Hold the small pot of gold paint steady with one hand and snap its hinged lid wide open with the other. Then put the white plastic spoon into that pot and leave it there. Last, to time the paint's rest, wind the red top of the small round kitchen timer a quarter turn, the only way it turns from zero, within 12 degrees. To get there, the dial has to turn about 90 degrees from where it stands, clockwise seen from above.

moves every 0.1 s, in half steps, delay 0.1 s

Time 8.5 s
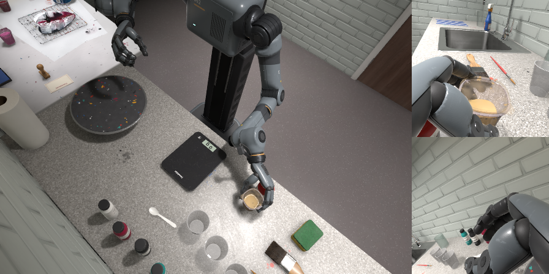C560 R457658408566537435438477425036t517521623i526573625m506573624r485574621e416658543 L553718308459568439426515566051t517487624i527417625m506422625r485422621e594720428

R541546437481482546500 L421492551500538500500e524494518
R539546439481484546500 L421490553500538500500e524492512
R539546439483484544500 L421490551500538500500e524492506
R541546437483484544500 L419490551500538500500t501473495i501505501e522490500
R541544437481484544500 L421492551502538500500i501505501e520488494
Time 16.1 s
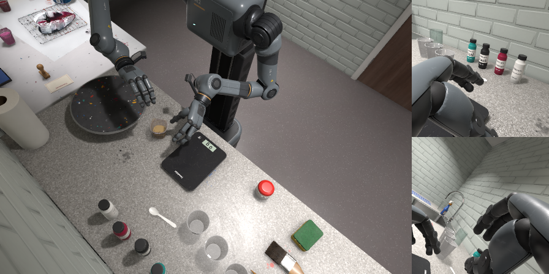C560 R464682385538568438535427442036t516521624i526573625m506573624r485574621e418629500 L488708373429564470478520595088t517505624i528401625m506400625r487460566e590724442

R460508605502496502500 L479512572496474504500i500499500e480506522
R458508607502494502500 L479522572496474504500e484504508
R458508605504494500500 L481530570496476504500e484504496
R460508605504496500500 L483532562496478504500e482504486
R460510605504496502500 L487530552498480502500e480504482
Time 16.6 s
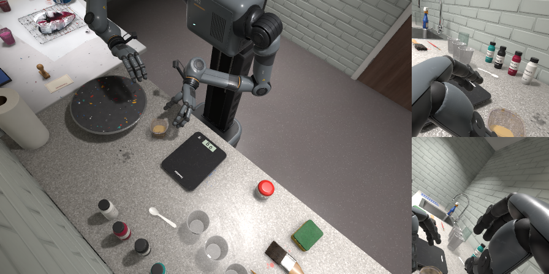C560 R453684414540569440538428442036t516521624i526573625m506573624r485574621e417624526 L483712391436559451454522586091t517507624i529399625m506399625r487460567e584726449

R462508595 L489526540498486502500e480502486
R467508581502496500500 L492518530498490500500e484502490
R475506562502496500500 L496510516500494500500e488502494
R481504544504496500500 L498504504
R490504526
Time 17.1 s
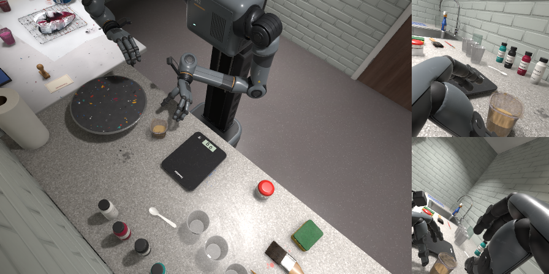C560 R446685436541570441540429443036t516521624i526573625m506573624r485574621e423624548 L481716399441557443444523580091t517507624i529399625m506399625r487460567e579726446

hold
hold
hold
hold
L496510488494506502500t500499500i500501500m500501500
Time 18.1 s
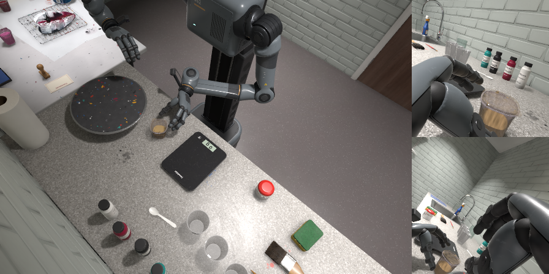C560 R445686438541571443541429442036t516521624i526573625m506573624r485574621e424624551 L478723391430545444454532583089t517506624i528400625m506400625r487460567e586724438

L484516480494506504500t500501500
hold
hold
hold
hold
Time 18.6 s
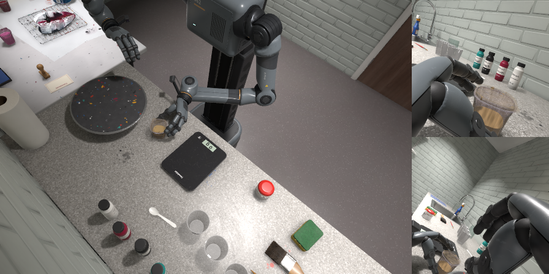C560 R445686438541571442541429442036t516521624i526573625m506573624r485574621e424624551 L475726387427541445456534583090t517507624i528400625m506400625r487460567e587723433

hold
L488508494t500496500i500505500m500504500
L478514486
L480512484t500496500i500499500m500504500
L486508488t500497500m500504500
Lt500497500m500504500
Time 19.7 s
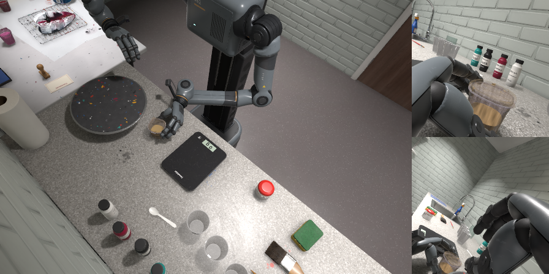C560 R445686438541571442541429442036t516521624i526573625m506573624r485574621e424624551 L471728384427541445456534583077t517498624i528400625m506410625r487460567e582724432

Lm500505500
Lt500497500m500505500
Lm500505500
Lt500497500m500505500
Lm500505500
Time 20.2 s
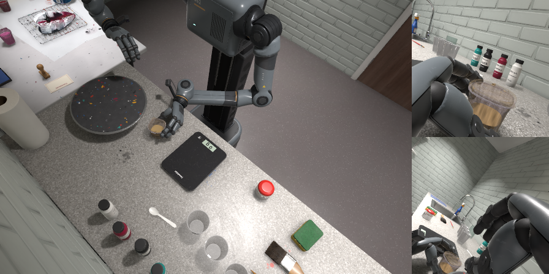C560 R445686438541571443541429442036t516521624i526573625m506573624r485574621e424624551 L471728384427541445456534583069t517494624i528400625m506418625r487460567e582724432

Lt500498500m500506500
Lt500498500m500506500
Lt500497500i500502501m500502499
Lt501485499i499508502m500506498r500500498
Lt501474497i499514502m500511496r500500497
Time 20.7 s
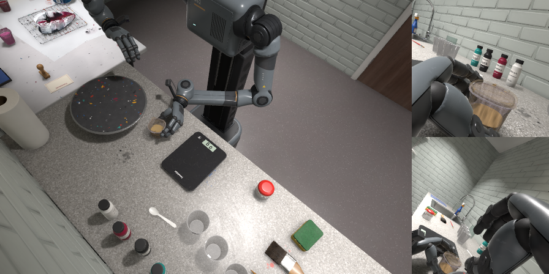C560 R445686438541571443541429442036t516521624i526573625m506573624r485574621e424624551 L471728384427541445456534583065t517493624i528400625m506423625r487460567e582724432

Lt501472496i499514502m500514496
Lt502472495i499512500m500517495r500500497
Lt501482495i499511498m500518495r500500497
Lt501488496i499511497m500511498
Lt501491497i499510497m500509499r500500497
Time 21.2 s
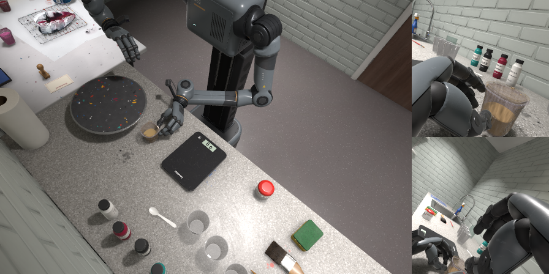C560 R445686438541571443541429442036t516521624i526573625m506573624r485574621e424624551 L471728384427541445456534583019t518464620i527418626m506439620r487460562e582724432

Lt501489497i499511498m500510500
Lt501491498i499509498m500509499r500499497
Lt500492498i499508498m500509499
Lt500492498i500507498m500508498r500499498
Lt499498501i500503500m500505500r500499497
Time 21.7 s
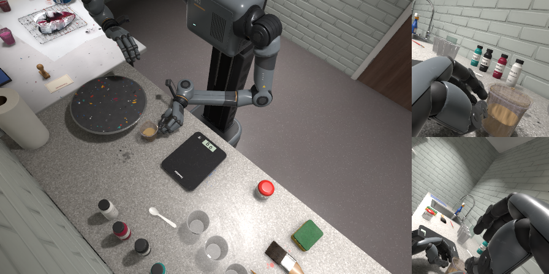C560 R445686438541571443541429442036t516521624i526573625m506573624r485574621e424624551 L471728384427541445456534583000t520451616i525434623m506452620r487459558e582724432

Lt498505504i500499502m500501502
Lt498511506i500495502m500497504r500499498
Lt498513505m500495503r500498499
Lt498509505i500501501m500494503r500502511
Lt498505503
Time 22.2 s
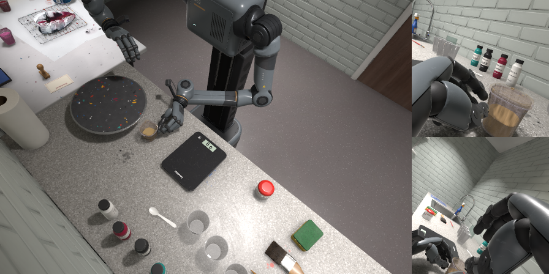C560 R445686438541571443541429442036t516521624i526573625m506573624r485574621e424624551 L471728384427541445456534583000t519455620i525432624m506454622r486457555e582724432

hold
Lt499501501i499507500m500494501
L502498502t499510500i500501500m500486500
L506494504t500516500i501494500m500483500
L510490506t500520500i501487500m500480500
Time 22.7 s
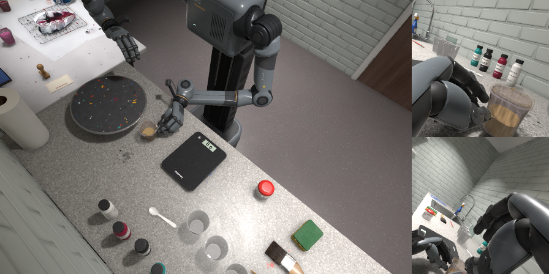C560 R445686438541571443541429442036t516521624i526573625m506573624r485574621e424624551 L471728384427541445456534583004t517462624i525438625m506445624r487460566e583724432

L510488508t500520500i502483500m500482501
L510488506500502500500t500519500i502482500m500481500
L510490504502506500500t500519500i502482500m500481500
L508492500502510502500t500518500i502482500m500481500
L504494496504514502500t500514500i501487500m500486500
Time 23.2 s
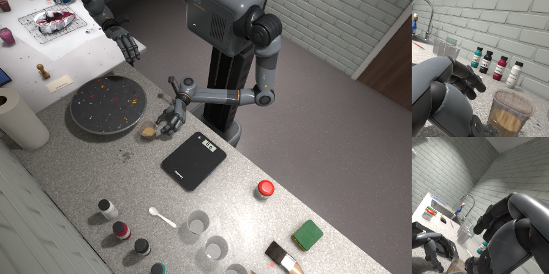C560 R445686438541571442541429442036t516521624i526573625m506573624r485574621e424624551 L474725386426541446457533584060t517491624i527415625m506415625r487460566e586723432

L504494494504518500500
L502492494504520500500
L502492492504520502500t500501500
L502494492506520502500
L502494492506518502500
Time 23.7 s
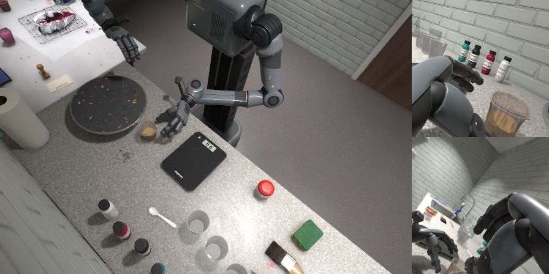C560 R445686438541571443541429442036t516521624i526573625m506573624r485574621e424624551 L474724385418542461471530591087t517505624i528401625m506401625r487460566e594719428

L502494492504518502500
L502494492504520502500e528474470
L502494492504520500500
L502494492504518500500
L502496492506518502500
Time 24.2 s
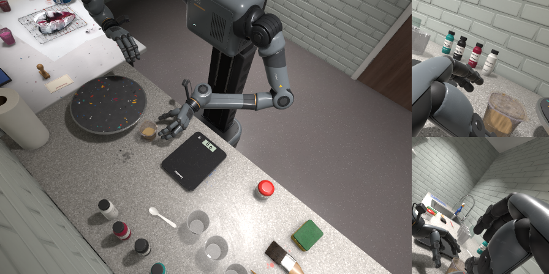C560 R445686438541571442541429442036t516521624i526573625m506573624r485574621e424624551 L474722384412543478488525596087t517505624i528402625m506401625r487460566e601713421

L500494494506518502500
L500494494504516500500
L500496496502512500500
L502498496502508502500
Le506498504
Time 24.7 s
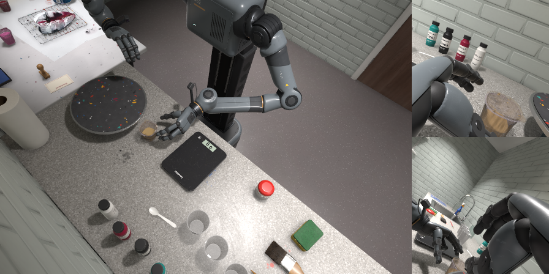C560 R445686438541571443541429442036t516521624i526573625m506573624r485574621e424624551 L474721383410543493503521598087t517505624i528402625m506401625r487460566e606708416

L500500500500502500500
hold
hold
L484504496500500492500
L468508493500500486500
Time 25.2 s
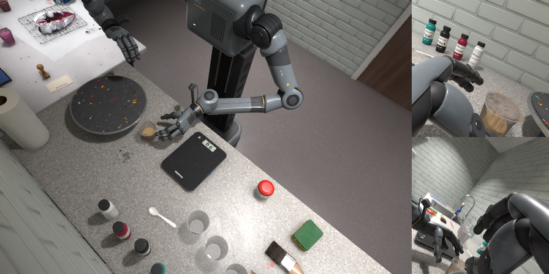C560 R445686438541571443541429442036t516521624i526573625m506573624r485574621e424624551 L474721383409542496505520598087t517505624i528402625m506401625r487460566e607707417

L456514493500502484500
L454516493502502484500
L468510495
L490504500500500496500
L502500502
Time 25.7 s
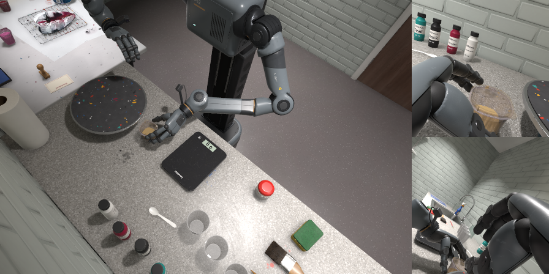C560 R444686438541571443541429442036t516521624i526573625m506573624r485574621e424624551 L465724381415553497508519598087t517505624i528402625m506401625r487460566e596709410

hold
hold
hold
L488508500t500496500i500504500m500505500
L480514498
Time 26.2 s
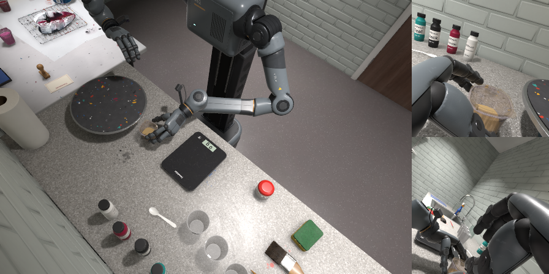C560 R445686438541571443541429442036t516521624i526573625m506573624r485574621e424624551 L465724381415553497508519598087t517505624i528401625m506401625r487460566e596709410

L480512498i500501500m500505500
L484508500t500497500i500497500m500505500
L492506500t500497500m500505500
Lt500497500m500505500
Lt500497500m500505500
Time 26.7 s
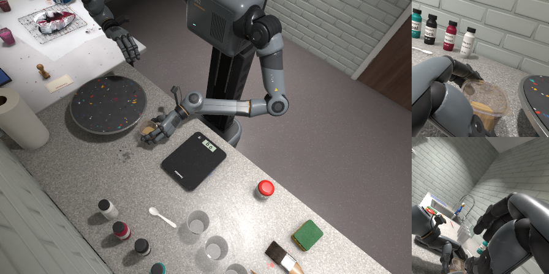C560 R445686438541571443541429442036t516521624i526573625m506573624r485574621e424624551 L461727381415553497508519598078t517500624i528402625m506409625r487460566e592711410

Lt500497500m500505500
Lt500497500i500499500m500505500
Lt500497500m500505500
Lt500497500m500505500
Lt500497500m500505500
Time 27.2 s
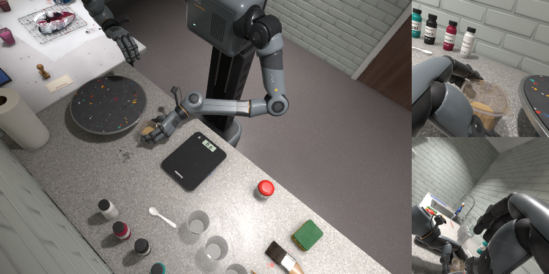C560 R445686438541571443541429442036t516521624i526573625m506573624r485574621e424624551 L461727381415553497508519598071t517496624i528400625m506416625r487460566e592711410

Lt500497500m500505500
Lm500505500
Lt500497500m500505500
Lt500496500i500502501m500502500
Lt500484499i499508502m500507498r500500498
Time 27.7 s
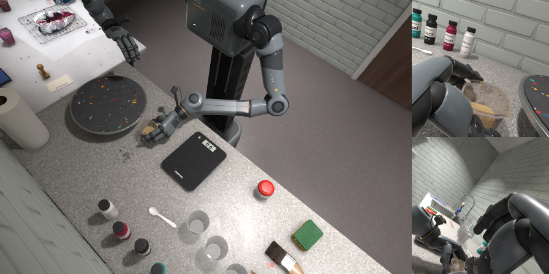C560 R445686438541571443541429442036t516521624i526573625m506573624r485574621e424624551 L461727381415553497508519598065t517493624i528400625m506422625r487460566e592711410

Lt501474497i499514502m500512496r500500497
Lt501472496i499513502m500514496
Lt502472495i499511500m500516495r500500497
Lt502471495m500516496r500500497
Li500508500
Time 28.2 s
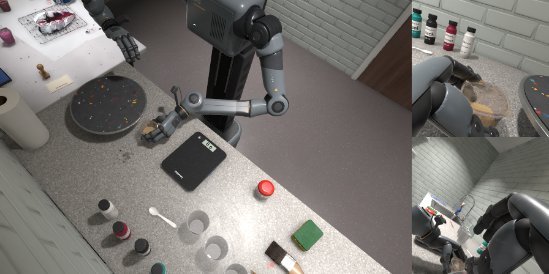C560 R445686438541571443541429442036t516521624i526573625m506573624r485574621e424624551 L461727381415553497508519598056t517489624i527410626m506423624r487460563e592711410

L502498502i500505500r500500497
L512488510
R502502500 L524478522500498500500e520492502
R512510496 L531480539500492500500m500517495r500499498e524500516
R522522488 L537490553500488500500e521510532
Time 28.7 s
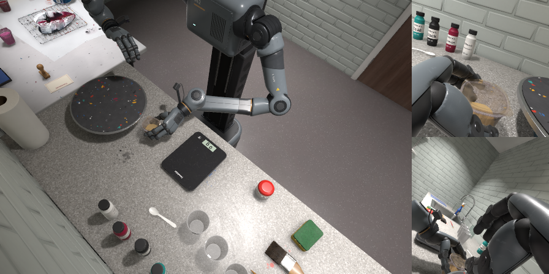C560 R445686438541571442541429442036t516521624i526573625m506573624r485574621e424624551 L464724384415553495507519598054t517488624i527411626m506423624r487460559e594710410

R532534483 L539498561500484500500e519518544
R538542481 L541498563500482500500r500499499e517518550
R540544479 L539500565500482500500e515518552
R542544479 L539502565500484500500
R542544479500498500500 L535504559500486502500
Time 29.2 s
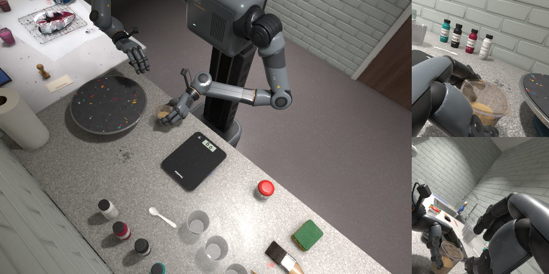C560 R454696433541571443541429442036t516521624i526573625m506573624r485574621e420626542 L475724400417553483492519598054t517488624i527411626m506423624r487458557e600714422

R540544479 L529508548500490502500
R538546479 L519516536500494500500
R534546481 L512520524
R526544484 L504518512e504498500
R518542488 L500512504
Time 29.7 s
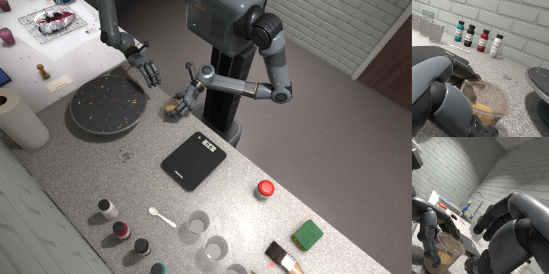C560 R465709427542571443541429442036t516521624i526573625m506573624r485574621e414634530 L481727410418553477485519597054t517488624i527411626m506423624r487458557e603716432

R512534492 L500510500
R506524494 L500512500
hold
R500504500 L498510500
Lt499475495i501506501r500499499
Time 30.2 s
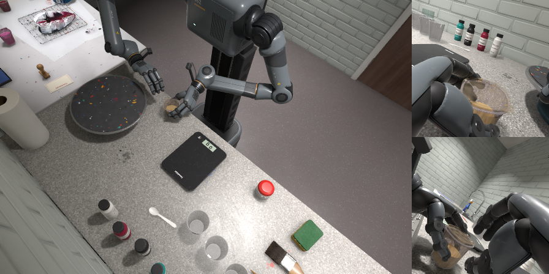C560 R467715425542571443541429442036t516521624i526573625m506573624r485574621e413640525 L482728410418552477485519597053t519487624i527410626m506423624r487458557e604716431

hold
Lt498475496i501506501
Li501506501
R498500498 Lt497475495i501507500
Li501507500
Li501506501
Li501504501
Lt497475495i501505501
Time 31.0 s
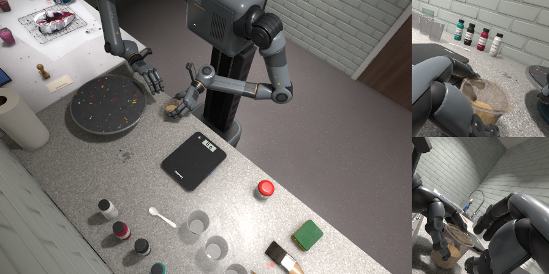C560 R467715425542571443541429442036t516521624i526573625m506573624r485574621e413641525 L481728410418552477485519597053t519486624i528409626m506423624r486457556e604716431

Li501506501
R508502494 Li501506501
R524508484 Li501506501
R538514477500498500500 Lt496476495i501507500
R544518469e499528456 Li501507500
R540514469 Lt496475495i502506500
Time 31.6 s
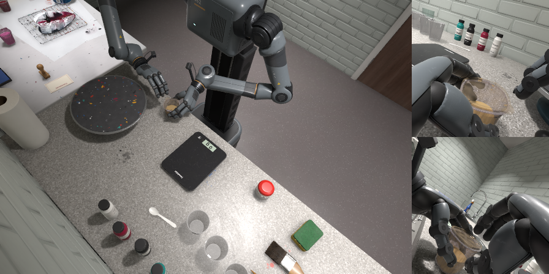C560 R473717422542571443541429443036t516521624i526573625m506573624r485574621e412644521 L481728410418552477485519597053t518486624i527411626m506423624r486457556e604716431

R528506474 Li502504501
R516500480 Li502504501
R510500486 Li502504501
R506496490 Li502506501
R502486494 Li502506501
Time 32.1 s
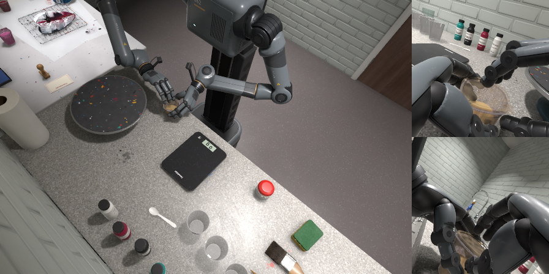C560 R479719416542571443541429443036t516521624i526573625m506573624r485574621e412648514 L481728410418552477485518597053t518486623i528410626m506423624r486457556e604716431

R502476496 Li502506501
R502464494 Li502506501
R502464494t501505499 Li502506501m500517496
R504476496t501511499 Li502507501
R504488498t501516498 Li502508501
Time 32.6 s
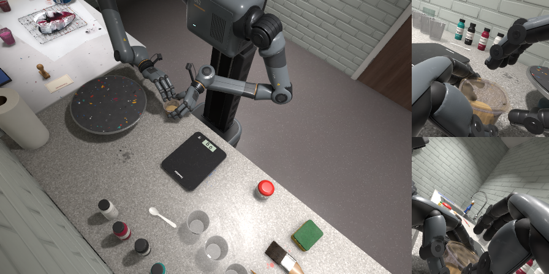C560 R479712415542571443541429443047t516509624i526573625m506573624r485574621e412645515 L482728410418552477484518597054t517486623i528408626m506423624r486457556e604716431

Rt501514498 Lt497476496i502508501
Rt501516498 Li502508501
R500500500t501517498 Li502508501
R496504506t501518498 Li502508501
R492506512t501518497 Li502508501
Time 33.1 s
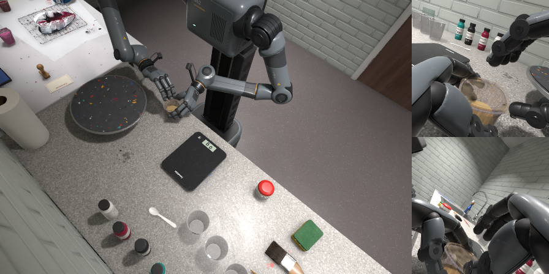C560 R479712415542571443541430442041t517515624i526573625m506573624r485574621e413644515 L482728410418552477485518597054t517486624i528408626m506423625r486457556e604716431

R488504516t501517497 Li502508501
R486504520502500502500 Li502507501m500517495
R484512524508500506500t500508499 Li502507501
R482520524510500508500t499493502 Li502506500
R482522522512500508500t499489502 Li502506500
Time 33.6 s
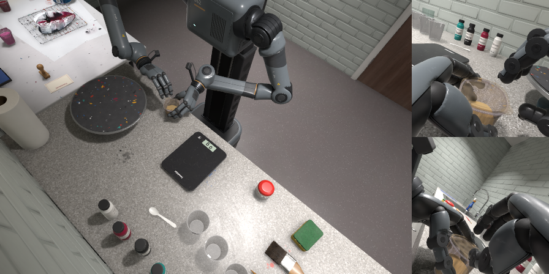C560 R476715421540574445543432440024t517532621i526573625m506573624r485574621e413642519 L481728410418552477485518597053t516486624i528409626m506423625r486457556e604716431

R482522524512500508500t500490502 Li502506500
R484520524512498508500 Li502504501
R486514518510500506500t500497500 Li502504501
R492506508 Lt498476495i502504501
R498502502502500502500 Li502506501
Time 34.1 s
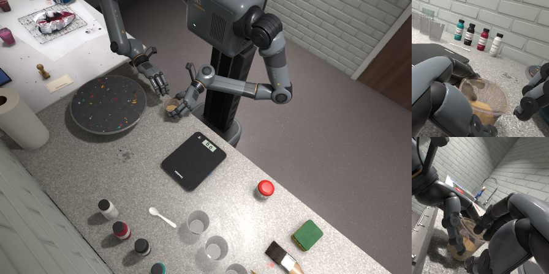C560 R471720427535581453547441434035t517521624i526573625m506573624r485574621e413637521 L481728410418552477485519597053t516486624i528410625m506423625r486457556e604716431

Li502506501
Li502506501
Li502506501
Li502506501
R502502498 Li502506501
Lt499476496i502507501
Li502507501
